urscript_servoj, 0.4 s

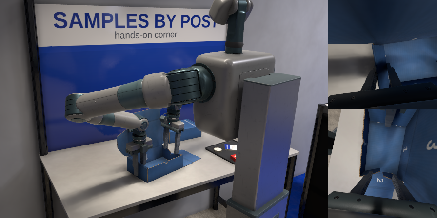R joints 87 26 -124 117 68 -61 9, 469 -108 882, 3 0 -100, 100 0 3, 71. L joints 72 29 -113 112 61 -67 93, 465 108 825, 2 -3 -100, 1 -100 3, 32. Torso joints 836. Base. Camera -624 965 1589, 70 -65 -30, -67 -74 3
servoj([1.5265, 0.4467, -2.1600, 2.0474, 1.1839, -1.0590, 0.1536]) # right
rq_move(114) # right
servoj([1.2651, 0.5104, -1.9687, 1.9602, 1.0561, -1.1691, 1.6236]) # left
rq_move(191) # left
set_torso([0.836])
set_base([0.000, 0.000, 0.0000])

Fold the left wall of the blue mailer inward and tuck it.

servoj([1.5067, 0.4465, -2.1700, 2.0355, 1.1646, -1.0494, 0.1547]) # right
rq_move(111) # right
servoj([1.1954, 0.5060, -2.0499, 2.1456, 0.5582, -1.3615, 1.9397]) # left
rq_move(224) # left
set_base([0.000, 0.000, -0.0005])
